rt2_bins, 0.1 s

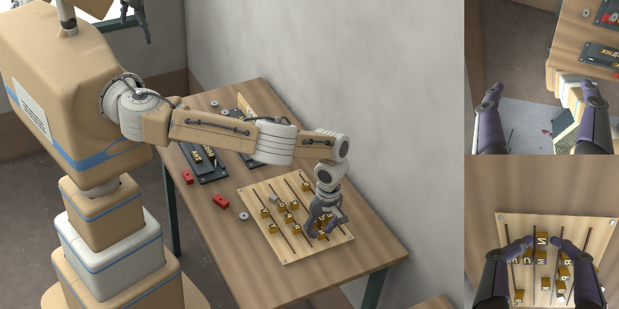R 385 -534 26, 0 0 -100, -97 25 0, 27, tips 0 -22 146, 0 22 147. L 347 298 276, 0 0 -100, 0 -100 0, 126, tips 0 75 146, 0 -74 147. Base. Camera -433 -1168 1239, 46 57 -68, 78 -63 0

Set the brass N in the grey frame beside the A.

0 128 128 128 128 128 128 220 128 128 128 128 128 128 128 128 128 128 128 128 0 128 128 128 128 128 128 128 128 128
